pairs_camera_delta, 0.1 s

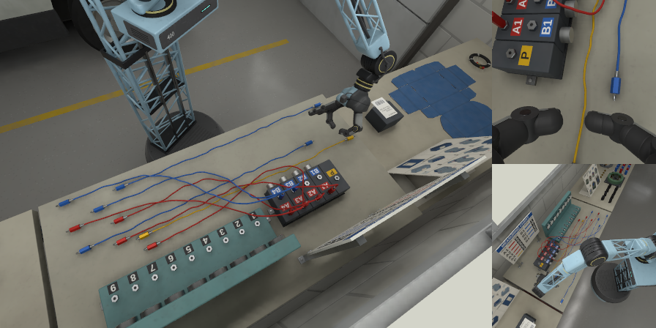R 363 -135 956, -29 77 56, -56 -62 55, 22, tips 0 -24 158, 30 123 159, 0 21 160, -30 124 157. Base. Camera 907, 6 -44 -89

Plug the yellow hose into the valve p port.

position x=+23 y=-6 z=+10 rotation rx=+8.8 ry=+5.7 rz=+1.2 grip=-1 thumb thumb_x=+0 thumb_y=+0 thumb_z=+0 index index_x=+0 index_y=+3 index_z=-3 middle middle_x=+0 middle_y=+1 middle_z=+0 | base forward=+0 left=+0 turn_left=+0.0
